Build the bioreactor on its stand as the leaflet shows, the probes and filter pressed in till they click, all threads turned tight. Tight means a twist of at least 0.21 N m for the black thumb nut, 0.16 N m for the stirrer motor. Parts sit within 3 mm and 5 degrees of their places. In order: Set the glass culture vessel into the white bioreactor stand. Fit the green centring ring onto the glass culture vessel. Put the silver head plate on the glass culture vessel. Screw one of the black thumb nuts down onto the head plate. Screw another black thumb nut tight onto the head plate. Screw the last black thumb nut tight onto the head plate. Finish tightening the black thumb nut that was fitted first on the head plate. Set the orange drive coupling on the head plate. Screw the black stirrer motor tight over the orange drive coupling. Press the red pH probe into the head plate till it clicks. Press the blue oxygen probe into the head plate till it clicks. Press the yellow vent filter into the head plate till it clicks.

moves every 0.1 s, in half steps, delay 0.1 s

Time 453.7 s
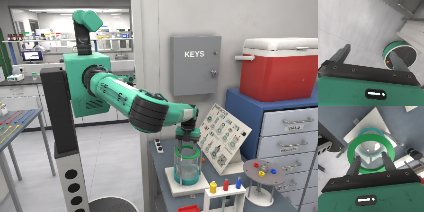C520 R530639463500600501596500470057e488554384 L430654710500600500543501410110e348595664

R524444490500492500500
R549442481500486500500
R575456475500482500500
R591476470500482500485
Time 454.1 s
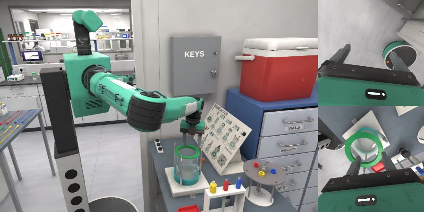C520 R540628459500600501598500479057e488553384 L430654710500600500543500410110e348595664

R597490468498482499500e535496523
R598496466498480499500e538494527
R598500466500480500500e540494531
R598504466500482500500
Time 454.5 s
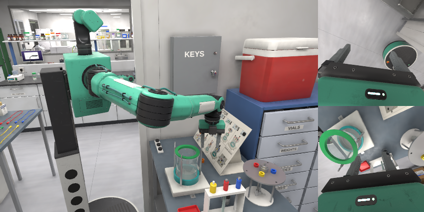C520 R558627453500600501600500491057e493552387 L430654710500600500543501410110e348595664

R598506466498482499500
R598506466499480497500
R598506466499480497500
R599508464498482499500
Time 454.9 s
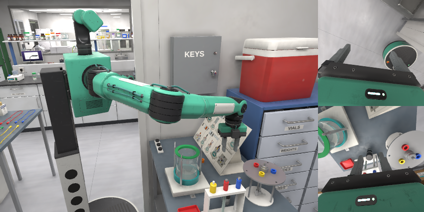C520 R579629447500600501600500505042e502553395 L430654710500600500543501410110e348595664

R598508466498482499500
R595510467498482499500
R589510470499482497500
R578510474499484497500
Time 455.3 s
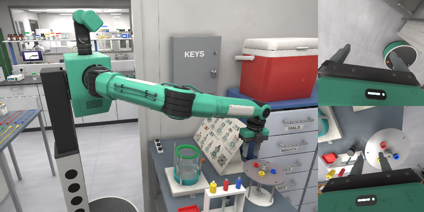C520 R602631439500600501598500520042e515556411 L430654710500600501543501410110e348595664

R554510479499488497500
R534508487498492499500
R515504492
hold
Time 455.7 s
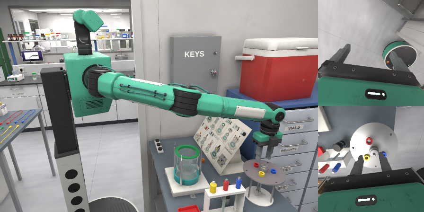C520 R611633436500600500597500526042e521559421 L430654710500600501543501410110e348594664

hold
hold
R503518499
R506536501
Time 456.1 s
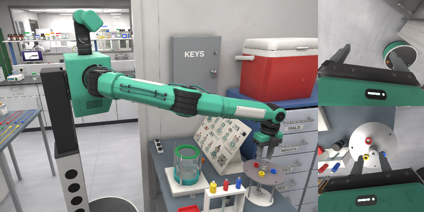C520 R611633436500600500597500526042e520559421 L430654710500600501543501410110e348594664

R505548503
R502548501
R501544498
R498532499
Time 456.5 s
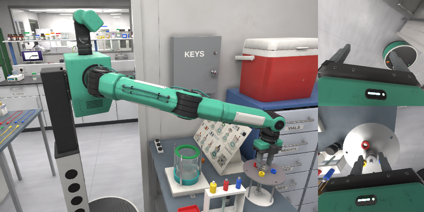C520 R613645436500600500597500526042e523565427 L430654710500600500543501410110e348594664

R496516498
R496504498
hold
R497498501501500498460
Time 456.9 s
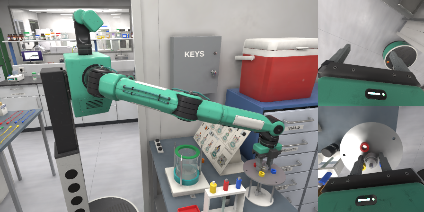C520 R613647436500600500597500526042e523566428 L430654710500600500543501410110e348594664

R497498501501500498460
R496498498500500500460
hold
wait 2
R498474499
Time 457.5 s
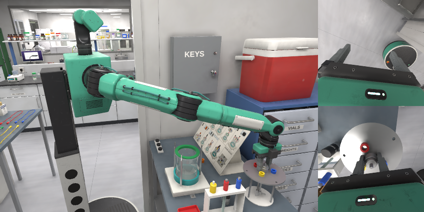C520 R613647436501600500597499526033e523566428 L430654710500600500543500410110e348594664

R498448499
R498410499
R496376500
R494362503
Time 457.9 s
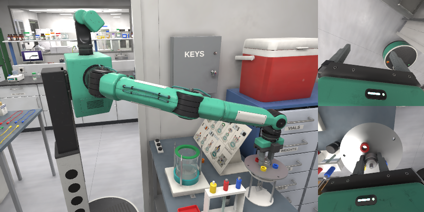C520 R613633436500600500597500526033e521559422 L430654709500600501543501410110e348594664

R493368505501502498500e496440486
R483384507501506498500
R470398509500512500500
R441414513500518500500
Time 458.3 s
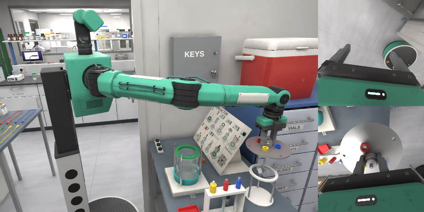C520 R611613437500600500597500523033e519550418 L430654710500600501543501410110e348594664

R414428517501522498500
R393442517501522498500
R387452516500524500500
R387462516500524500500
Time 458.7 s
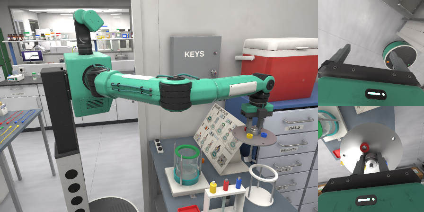C520 R590600440501600500600499505033e505546399 L430653709500600501543501410110e348594664

R388470519500524500500
R386476523500524500500
R386480525500524500500
R385484531501522498500
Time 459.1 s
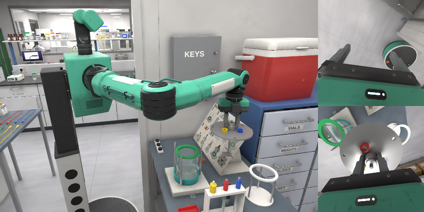C520 R570597443501600500599499489033e495547389 L430654709500600501543501410110e348594664

R387490537501522498500
R391496546502524501500
R396498553502524501500
R404502560500522500500
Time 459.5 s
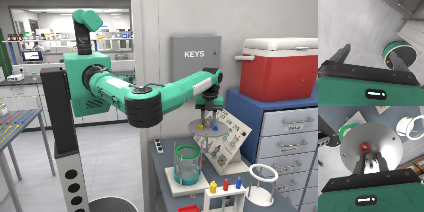C520 R545598453501600501595499470033e484549381 L430654709500600501543501410110e348594664

R413508560500522500500
R433516548500516500500
R457528534500510500500
R479556518499506502500
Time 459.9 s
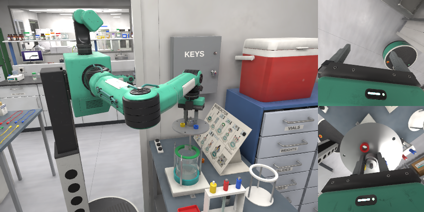C520 R532603463502600500591499459033e484550381 L430654710500600500543501410110e348594664

R492582507
R498592499500500500500
R496586498
R494562499
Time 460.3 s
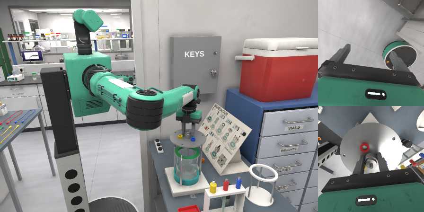C520 R531623463501600500591499458033e486552382 L430654709500600501543501410110e348594664

R496536500
R497512501
hold
hold
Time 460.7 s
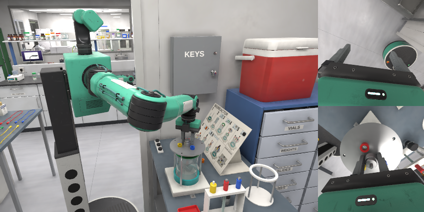C520 R531629464501600500591499458033e487552383 L430654710500600501543501410110e348594664

hold
hold
hold
R497490501
R496490503
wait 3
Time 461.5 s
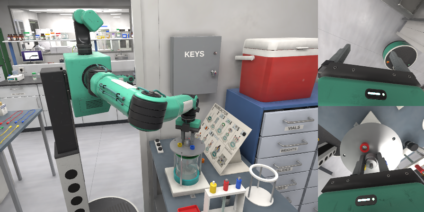C520 R531629464501600500591499458033e487552383 L430654710500600501543501410110e348594664

R496492498499500502500
R497494496498500504500
R497498496
R498500499
R496500500
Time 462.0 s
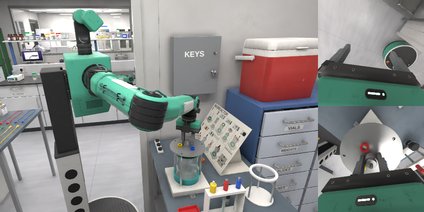C520 R531630463499600500591500458033e488553384 L430654710500600501543501410110e348594664

R496500500
R496500500
R497500501
R497500501
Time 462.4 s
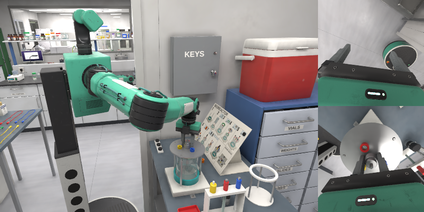C520 R531632464500600500591500458033e488553384 L430654709500600501543501410110e348594664

R498500499
R496500498
R496500498
R496500500
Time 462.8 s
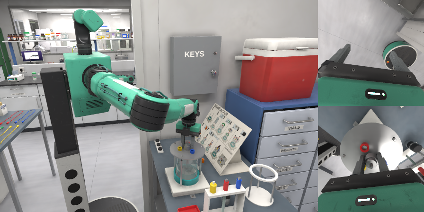C520 R531635463499600500591500458033e489553384 L430654710500600501543501410110e348594664

R497500501
R497500501
R498500499
R496500498
